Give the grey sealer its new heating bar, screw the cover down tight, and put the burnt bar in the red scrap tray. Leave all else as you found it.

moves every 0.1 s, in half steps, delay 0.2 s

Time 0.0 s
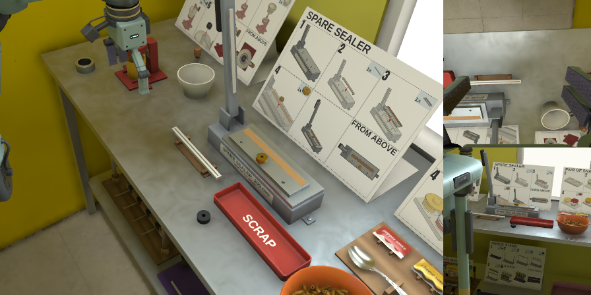C543 R457642455500600500446500584120e376616475

hold
R508502498500502500500
R520504493500506500500
R539508483500510500500
R560512476500514500500
R579516471500520500500
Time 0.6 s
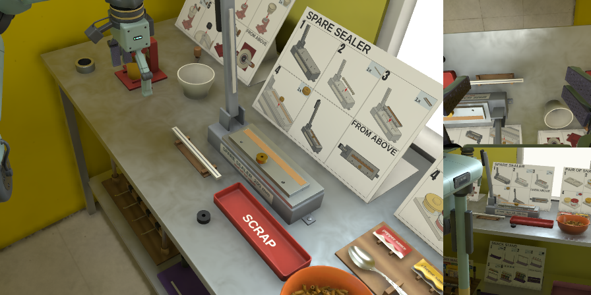C543 R461642453500600500449500586120e381616475

R591518467500522500500
R597520463501524498500e593496491
R600520463501526498500e596498486
R600520463499526497500e596504481
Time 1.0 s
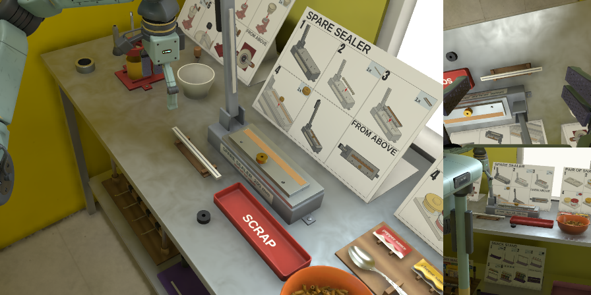C543 R479646447499600500463500593120e399616475

R600520463499524497500
R600520463501524498500
R597520463501526498500
R591520467501524498500
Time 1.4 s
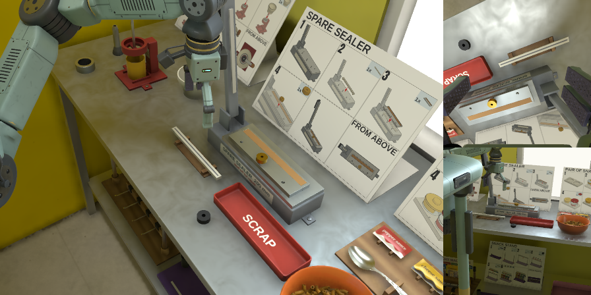C543 R500650440499600500480500598120e421617470

R584518470499520497500
R564514477499516497500
R541510484501510498500
R523504492501506498500
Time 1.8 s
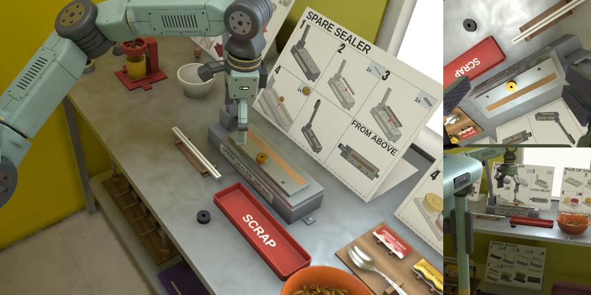C543 R517654433499600500496500600120e437621463

R511500497
R504500500
hold
hold
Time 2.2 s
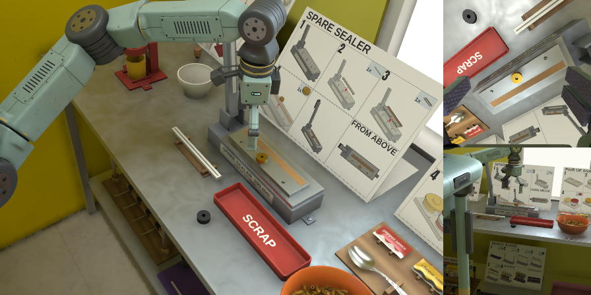C543 R521654432500600500498500600120e440621462

R507508500500500500460
R516518500500500500460
R526534499500500500460
R532546500500498500460
R533556498498498499460
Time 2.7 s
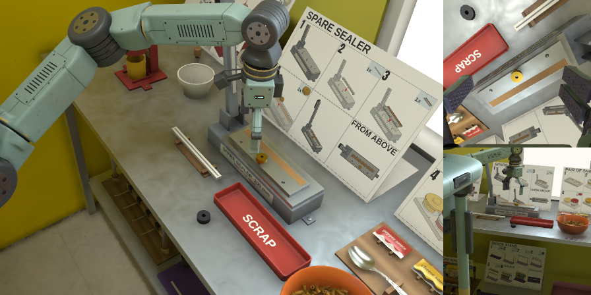C543 R524658432500600500498500600107e442623461

R529560498501500498460
R517552498501500498460
R507538500500500500462
R502522501
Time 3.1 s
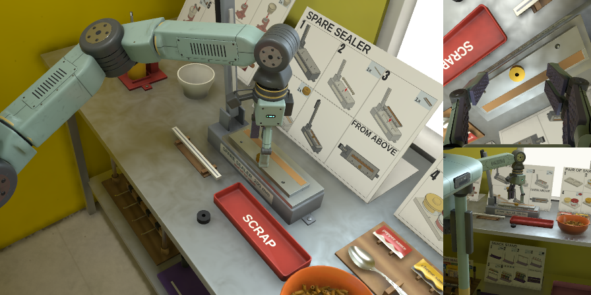C543 R530670432500600500498500600071e446629461

R500512500
hold
hold
hold
